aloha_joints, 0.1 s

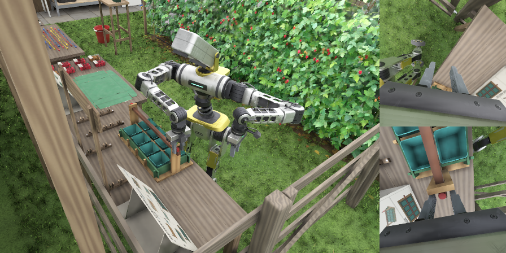R joints 102 -5 -101 73 -74 82 6, 432 93 186, 0 0 -100, -93 36 0, 32. L joints 111 84 -99 125 99 -99 -51, 326 343 224, 0 0 -100, 100 -4 0, 34. Torso joints 466. Base. Camera 1265 644 1105, -68 -40 -61, -53 84 4
[1.938, 1.463, -1.721, 2.173, 1.728, -1.722, -0.894, 0.31, 1.784, -0.082, -1.770, 1.265, -1.297, 1.433, 0.106, 0.29, 0.466, 0.000, 0.000, 0.000]

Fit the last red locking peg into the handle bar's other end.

[1.938, 1.464, -1.721, 2.174, 1.728, -1.722, -0.894, 0.31, 1.801, -0.080, -1.757, 1.264, -1.286, 1.450, 0.104, 0.29, 0.466, 0.000, 0.000, 0.000]
